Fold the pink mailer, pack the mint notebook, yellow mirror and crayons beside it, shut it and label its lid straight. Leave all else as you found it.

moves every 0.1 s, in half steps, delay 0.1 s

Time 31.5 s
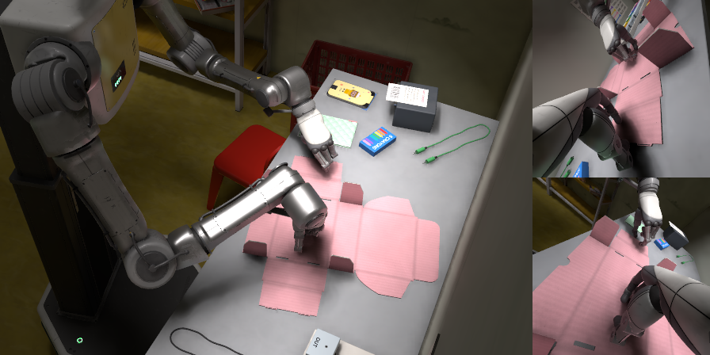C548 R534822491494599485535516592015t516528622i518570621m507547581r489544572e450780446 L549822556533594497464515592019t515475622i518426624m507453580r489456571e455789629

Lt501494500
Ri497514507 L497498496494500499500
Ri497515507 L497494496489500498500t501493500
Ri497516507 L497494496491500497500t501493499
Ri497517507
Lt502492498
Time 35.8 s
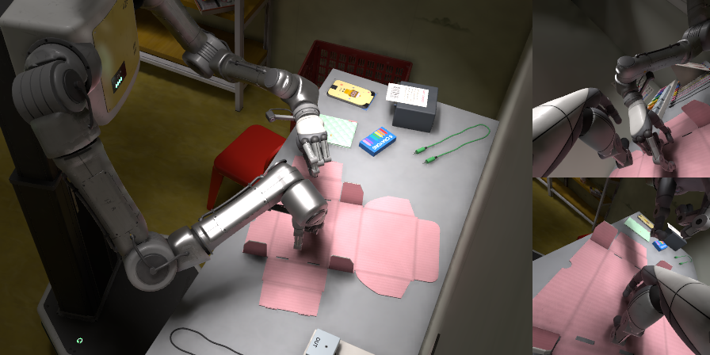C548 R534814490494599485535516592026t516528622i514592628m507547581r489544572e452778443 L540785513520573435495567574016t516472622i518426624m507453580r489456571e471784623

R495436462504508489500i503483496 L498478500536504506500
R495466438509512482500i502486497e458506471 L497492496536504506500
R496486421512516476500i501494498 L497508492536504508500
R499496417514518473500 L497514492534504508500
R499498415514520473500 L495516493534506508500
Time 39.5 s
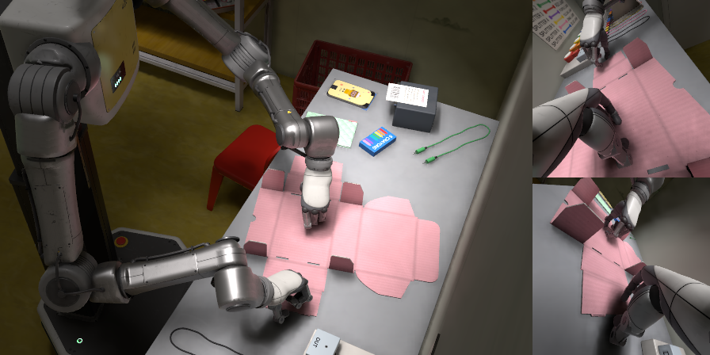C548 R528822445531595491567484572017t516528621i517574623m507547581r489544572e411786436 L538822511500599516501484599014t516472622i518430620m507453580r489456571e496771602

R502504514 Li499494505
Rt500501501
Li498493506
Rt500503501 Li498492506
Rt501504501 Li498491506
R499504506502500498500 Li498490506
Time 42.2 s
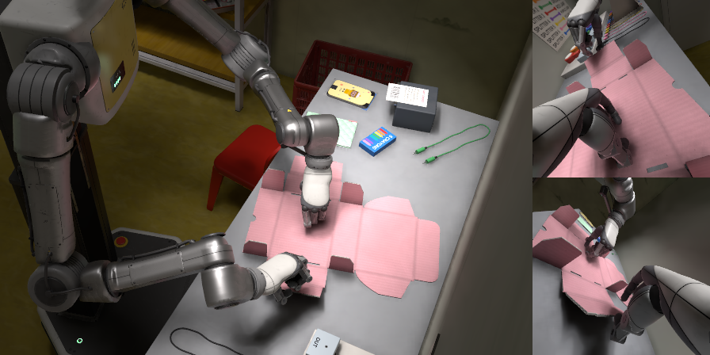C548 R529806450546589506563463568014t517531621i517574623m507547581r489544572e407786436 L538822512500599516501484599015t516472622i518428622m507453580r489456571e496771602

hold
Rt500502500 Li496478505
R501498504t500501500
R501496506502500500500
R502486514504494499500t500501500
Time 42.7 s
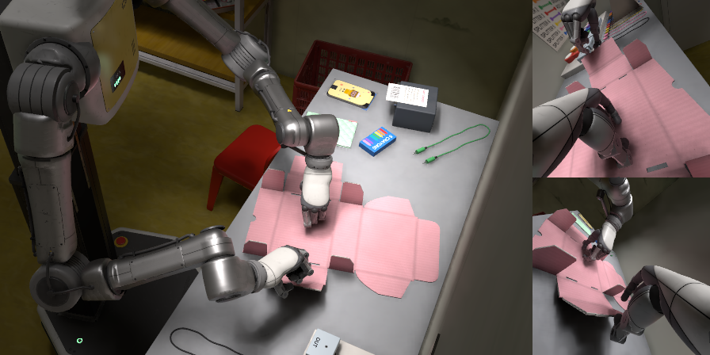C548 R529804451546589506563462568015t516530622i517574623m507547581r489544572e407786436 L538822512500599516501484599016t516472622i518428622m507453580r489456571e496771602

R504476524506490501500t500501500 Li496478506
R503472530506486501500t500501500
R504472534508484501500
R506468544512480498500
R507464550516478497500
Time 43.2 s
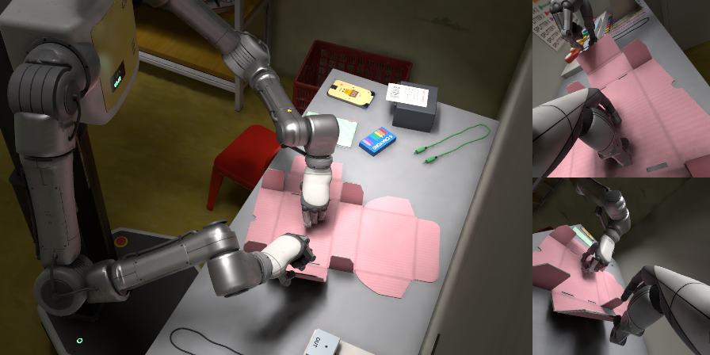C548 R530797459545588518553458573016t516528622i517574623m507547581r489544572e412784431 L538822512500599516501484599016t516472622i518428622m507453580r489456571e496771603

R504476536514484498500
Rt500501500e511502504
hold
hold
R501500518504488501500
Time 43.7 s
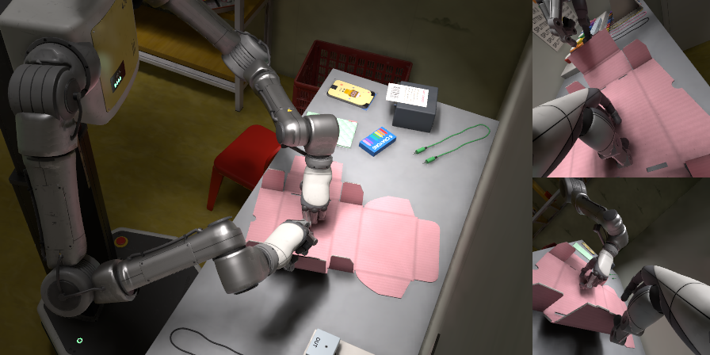C548 R530794463544586526548453574016t516529622i517574623m507547581r489544572e415783431 L538822512500599516501484599016t516472622i518428622m507453580r489456571e496771603

R504498536511478502500
R508494547514478500500
R509490551518484497500t500500499
R508490555521492492500
R510494557523498490500
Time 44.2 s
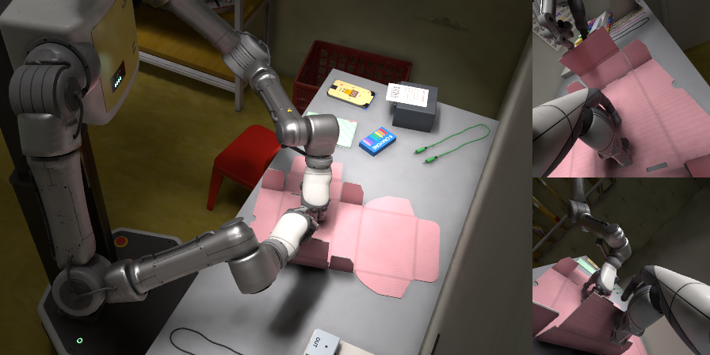C548 R532792476541580544535442573017t516528622i517574623m507547581r489544572e420784433 L538822512500599516501484599016t516472622i518427622m507453580r489456571e496771603

R510500557523500490500
R510504555525500490500t500500501
R507510554524500488500
R508510547519502491500 L497512505
R506484523500500502500t500501500 L499476504
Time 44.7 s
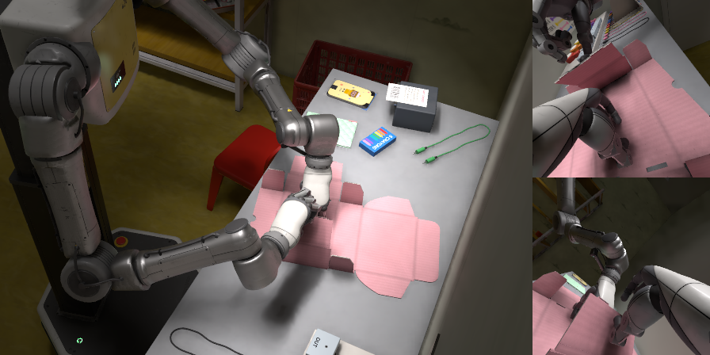C548 R534793491548565559529425560017t516527622i517574623m507547581r489544572e420790446 L538822512500599516501484599016t516472622i518427623m507453580r489456571e496771603

R504454501482498513500e529482468 L498438502e514486501
R502442489471496517500e542470450 L501414504502498498500i499492501
R501446492469496518500 L503412516497496496500i502514497
R498466498469496518500 L511436539490492492500i503518496
R499490504471496519500 L519464562485488486500i502514497
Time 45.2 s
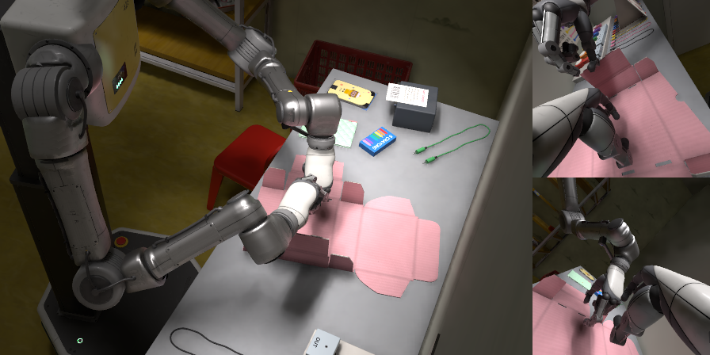C548 R535783489535583543536446576016t516528622i517574623m507547581r489544572e430783435 L539804515503599514498486599019t516472622i516420625m507453580r489456571e498768608

R499506508471494519500 L526486577481484483500i501506498
R499514508469494520500 L530496580478482481500
R497518509469496520500 L530498580478480480500
R497518509471496519500 L529498580480480479500i500501500
R497518509471494519500 L527500581480480479500
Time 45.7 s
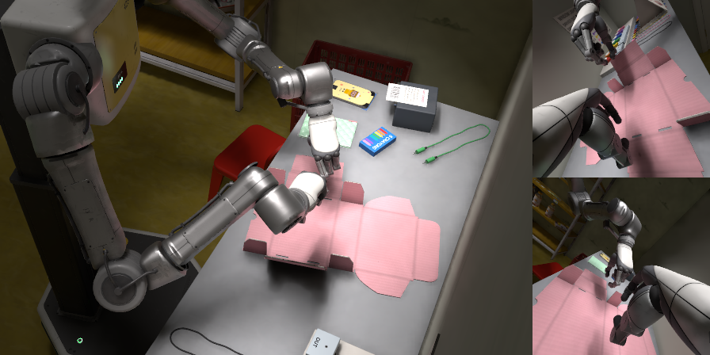C548 R535787490517597519540475588016t516528622i517574623m507547581r489544572e441776431 L548802534519598497481507598017t516472622i517426623m507453580r489456571e485773629

R497518509471494519500 L524506579480482481500
R499518508469494520500 L514524577487482484500e429522545
R499518506469494518500 L503544573496484489500e431524533
R497522507473496517500 L492558568503486493500e437522523
R497532507475496517500 L486558559507488495500e446518518
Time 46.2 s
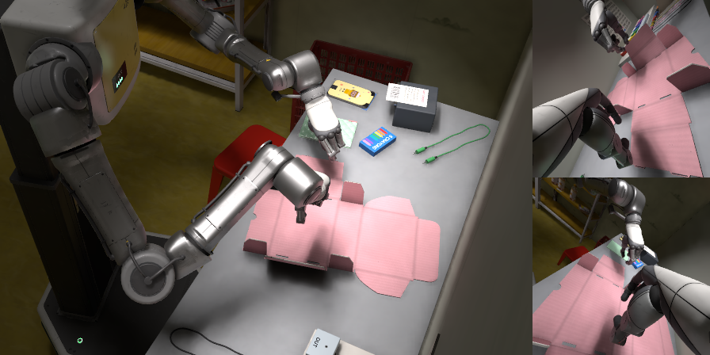C548 R534793490500600493537506593016t516528622i517574623m507547581r489544572e454769431 L551810554531595492468518593016t516472622i517426624m507453580r489456571e467779641

R497552507482496511500 L489540539508492497500
R498572502489498506500 L493520518504494499500
R498586500 L497506505
R498582498e480526522
R496558501
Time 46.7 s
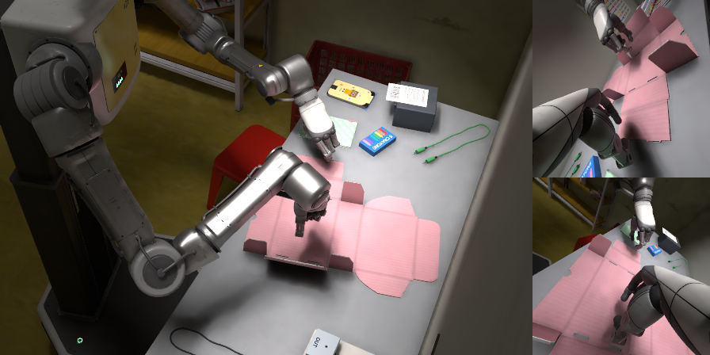C548 R534812490493598484535518592016t516528622i517574623m507547581r489544572e455772436 L550816559532595497464515592016t516472622i517426624m507453580r489456571e462780642

R496530501
R498510500
hold
hold
hold
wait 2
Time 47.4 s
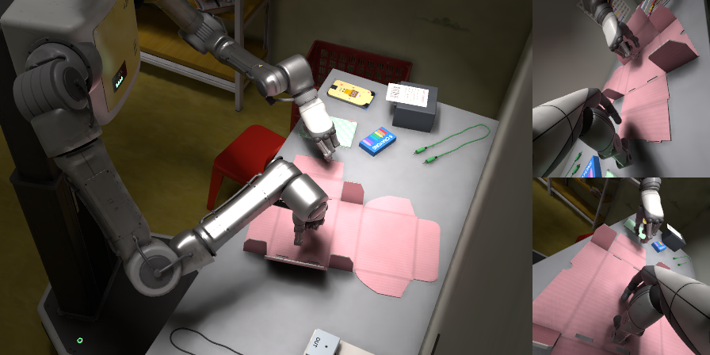C548 R534816491494599484535517592016t516528622i517574623m507547581r489544572e453774437 L550816559532595497464515592016t516472622i517426624m507453580r489456571e462780642

R498498498
R497498496
hold
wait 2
R499520504 L500526500500502498500
R499540506500502500500 L504548499
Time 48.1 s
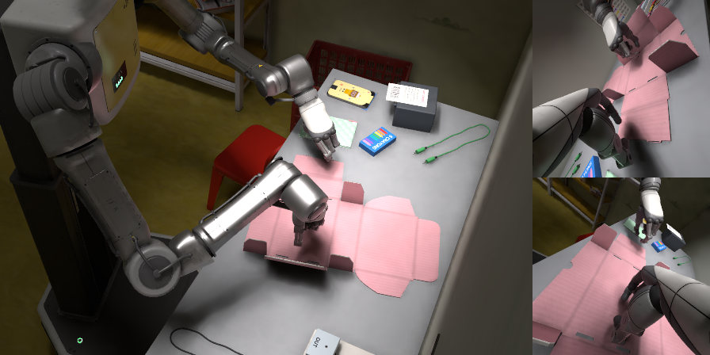C548 R534816490494599484535517592016t516528622i517574623m507547581r489544572e453774437 L550816559532595497464516592016t516472622i517426624m507453580r489456571e462781642

R499544506 L502538498500502500500
R498532502 L497514494
R496522499 L494502487
Ri499504504 L495502481
L497502482
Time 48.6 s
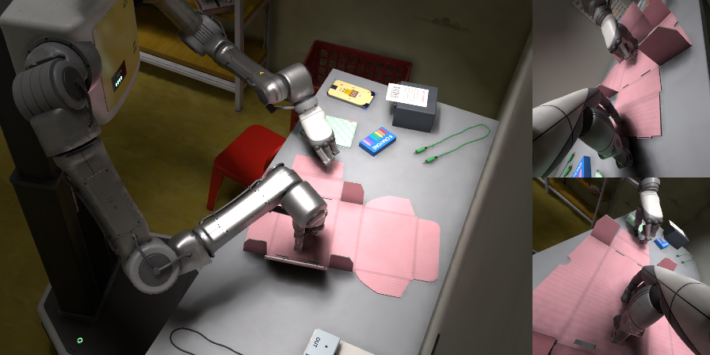C548 R534823492495599485536516592014t516528622i518570620m507547581r489544572e452775439 L550822558533594496465516593016t516472622i517426624m507453580r489456571e461782640

Ri499506505 L498502488
Ri498507506 L497502492
Ri498508507
Ri498510507 Lt501496501
Ri498511507
Ri498512507 L497502494t501495500
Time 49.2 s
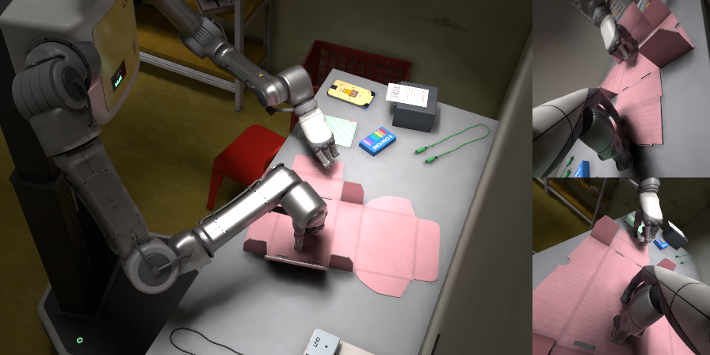C548 R534822492495599485536515592014t516528622i518569621m507547581r489544572e452776439 L550822556533594497466515593019t515475623i517426624m507453580r489456571e462782639

Ri497513507 L497498496494500499500
Ri497514507 L498494498489500496500t501494500
Ri497515507 L497494496
Ri497516508 Lt501493499
Ri497516507
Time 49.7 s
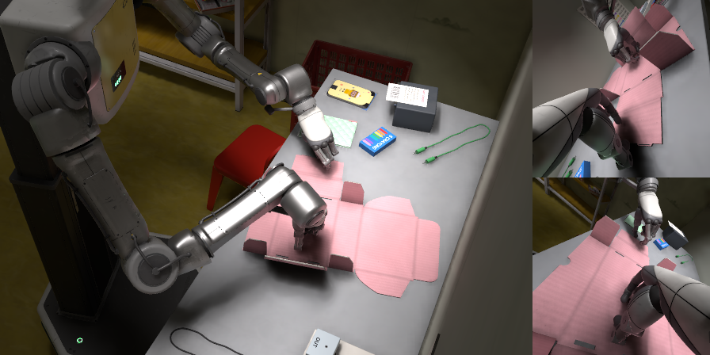C548 R534822492495599485536516592014t516528622i518570622m507547581r489544572e452776439 L550821556535594492466520592019t515475624i517426624m507453580r489456571e460782640

Ri497517507 Lt501492498
L499496496496500499500t502492497
Ri497518507 L497490496485500495500
L498484498474500490500t502491497
Ri497519507 L497486496479500494500
hold
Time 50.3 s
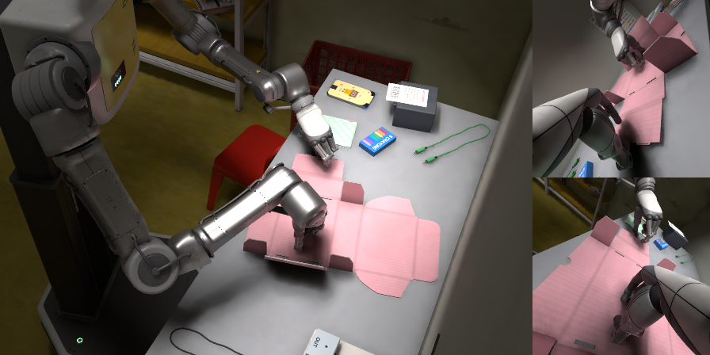C548 R534822492495599485536516592014t516528622i518570622m507547581r489544572e452775439 L550819557539590481467533589018t516474622i517426624m507453580r489456571e456782644

Ri497520506 L499496492t502491497
Lt502490497
Ri496521506 L499492492
L498468488496500499500
Ri496521506 L495446485491500497500t502490498
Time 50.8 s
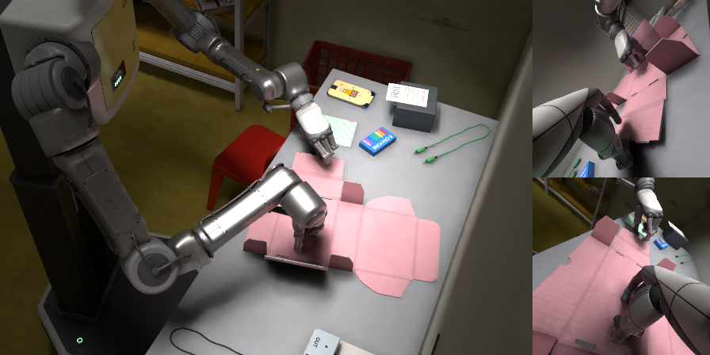C548 R534822492495599485536516592015t516528622i518571622m507547581r489544572e452775439 L550817557539590480468534588018t516474622i517426624m507453580r489456571e457781644

L495444481
Ri496522506 L496456476
L498462476
L498464476
L495466474496504501500
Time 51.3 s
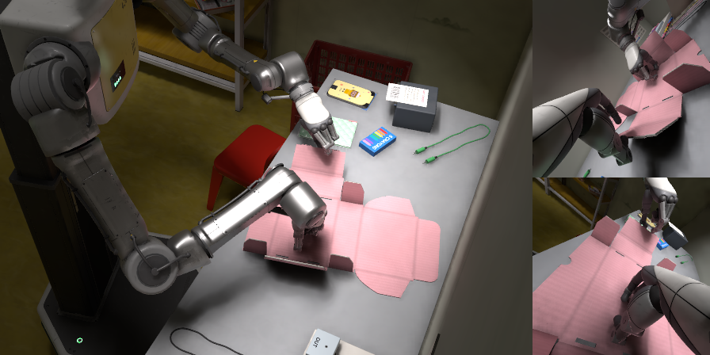C548 R534822492495599486536515592015t516528622i518572622m507547581r489544572e452775439 L549805552540589477468537587012t517468621i517426624m507453580r489456571e459781643

L493470473494510501500t501497500e522494498
L493472471492514503500t500498500
Ri496522506 L492472467492516503500t500499501
L488470457489520504500t500500501
L487468448483524505500t500501501
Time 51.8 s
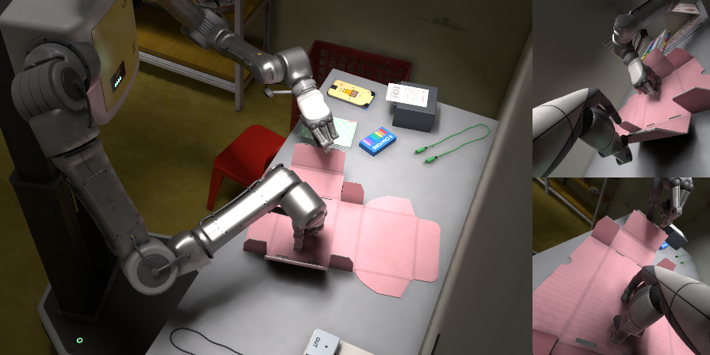C548 R534822492495599486536515592015t516528622i518572622m507547581r489544572e452776439 L546797544534588467478542588012t517468622i517426624m507453580r489456571e466777645

L487478450483528505500t500501500
L488488455485528507500t500502500
L490490455485522505500
L489488451482514503500t500501500
L486490446478508502500t500501500
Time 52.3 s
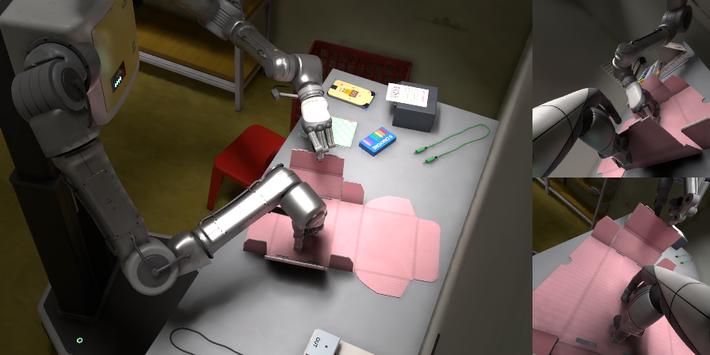C548 R534822492495599486536515592015t516528622i518572622m507547581r489544572e452776439 L543793530522583448494554584015t516471622i517426624m507453580r489456571e477771645

L486492444476504500500
L489498447473500499500e487530464
L489504449473500499500
L487510451473500499500
R496512499 L490508457480500500500
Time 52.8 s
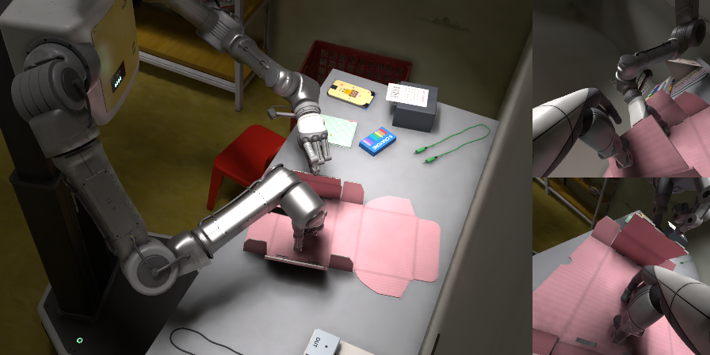C548 R534822492495599486536515592015t516528622i518572622m507547581r489544572e452776439 L539792516522568430496572569017t516473622i517426624m507453580r489456571e475777636

R496474499 L498484476500502502500
R496430501 L503454493521504504500
R498400500i499507501 L505440503533504504500
R489392498500500498500i502486497 L501448504536502506500
R469416485502496487500t500499500i503482496 L498468502536502506500
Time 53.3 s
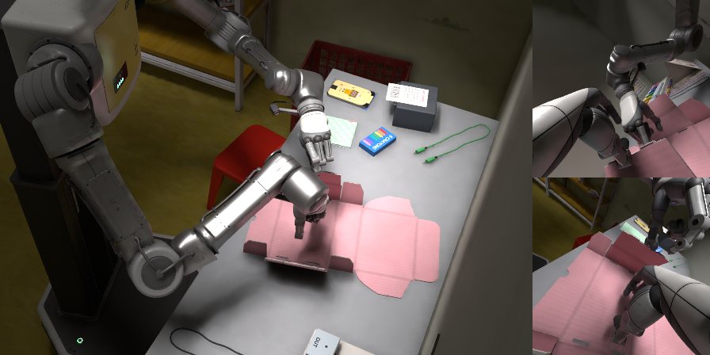C548 R533805491495599485536516592023t516528622i515588627m507547581r489544572e455771434 L540784514517580442495560580016t516472622i517426624m507453580r489456571e483773634

R447448475506492479500i502486497e440506462 L498490498536504506500
R433472465509490472500e407518458 L497506494536504506500
R426480462510488468500 L497514492536504506500
R424484461510488466500 L495518493536506506500
R424484463510488466500 L495518495536506506500
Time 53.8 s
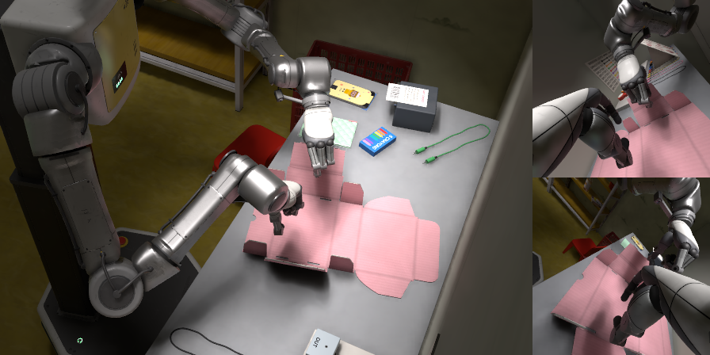C548 R518796483522597493530500595017t516527622i517574624m507547581r489544572e430774423 L540786513510595470496531595016t516472622i517426624m507453580r489456571e495765628

R425486465510486468500 L495518495534506506500
R431494468509488470500e378494475 L495518495534504508500
R452524480506492479500e404504499 L495518495536504508500
R475552496504496489500 L495520495536506506500
R491546506501498496500 L497524494534506506500
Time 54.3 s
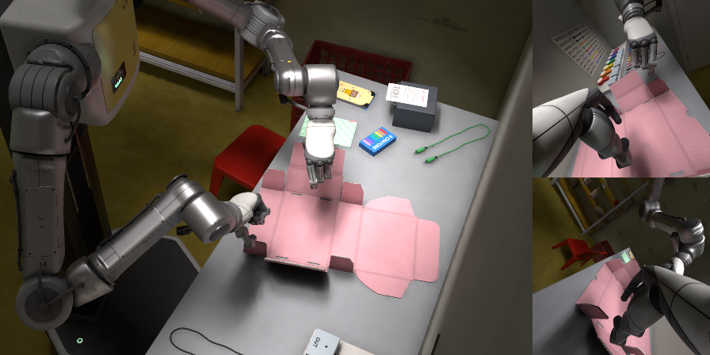C548 R505799477543590502520488597017t516527622i517574624m507547581r489544572e403775419 L538791513504600501500499600016t516472622i517426624m507453580r489456571e506756618

R497524505 L497532496530504507500
R498508502 L498550498521502504500
R496500503500500498500 L496572501513502502500
R496498503 L496586503
L496582503
